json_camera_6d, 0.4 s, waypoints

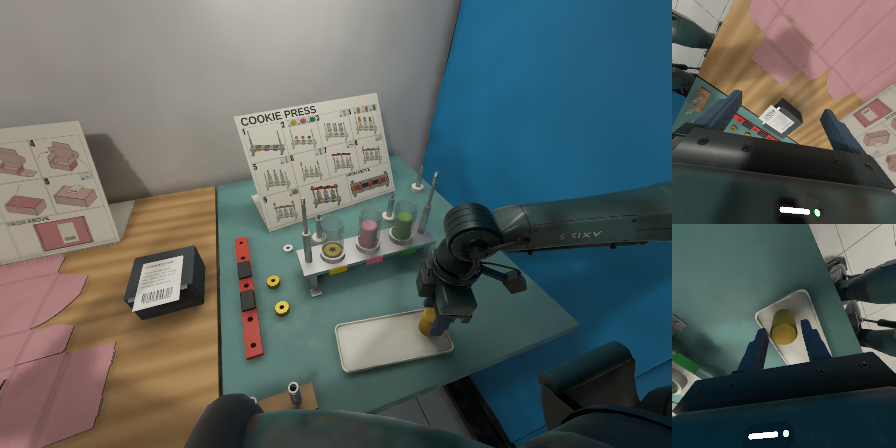R 178 167 502, 0 75 66, -5 66 -75, 46. L -452 39 281, 0 75 66, -74 -44 51, 110. Base. Head -19 41. Camera 510, 0 -75 -66
{"right": {"position": [0.178, 0.167, 0.502], "rotation": [0.999, 0.036, -0.040, -0.054, 0.660, -0.750], "gripper": 0.046}, "left": {"position": [-0.452, 0.039, 0.281], "rotation": [-0.671, 0.491, -0.556, -0.742, -0.441, 0.505], "gripper": 0.110}, "base": [0.000, 0.000, 0.000], "head": [-0.332, 0.721]}

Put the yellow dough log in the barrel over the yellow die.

{"right": {"position": [0.178, 0.167, 0.501], "rotation": [0.999, 0.037, -0.040, -0.055, 0.660, -0.749], "gripper": 0.040}, "left": {"position": [-0.452, 0.039, 0.281], "rotation": [-0.675, 0.486, -0.555, -0.738, -0.447, 0.506], "gripper": 0.110}, "base": [-0.001, 0.001, 0.000], "head": [-0.334, 0.721]}
